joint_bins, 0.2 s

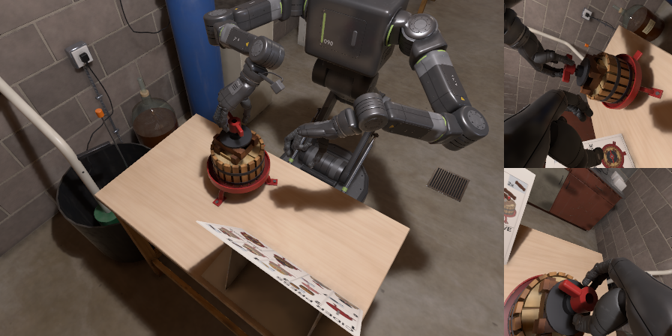R joints 94 17 -78 88 52 -107 86, 563 -74 281, -2 -6 -100, 89 -45 1, 45, tips 15 17 124, 24 77 125, 6 77 126, -10 42 60, -22 40 55. L joints 66 48 -50 103 85 -61 -49, 540 144 252, 49 -8 -87, -6 99 -12, 51, tips 15 -14 124, 24 -80 125, 6 -80 125, -10 -40 66, -22 -39 60. Torso joints 266. Base. Camera 1081 420 949, -48 -41 -78, -61 79 -3

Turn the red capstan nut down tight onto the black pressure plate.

134 128 124 127 134 130 129 123 128 128 128 128 128 128 128 128 128 128 129 129 128 128 129 129 128 128 128 128 127 129 135 128 128 128 128 128 128 128 128 128 128 128 128 128 128 128 127 128 128 128
